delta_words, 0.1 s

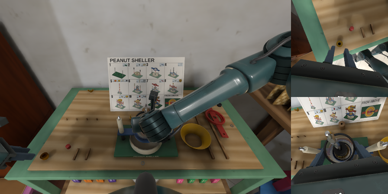R 1 396 320, -10 74 66, 99 0 15, 85. L -433 456 219, 21 91 37, 86 1 -52, 29. Base. Head 0 40. Camera 550, 0 64 77, 100 0 0

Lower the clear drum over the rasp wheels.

R down 4 close 3 B500500500 E500500
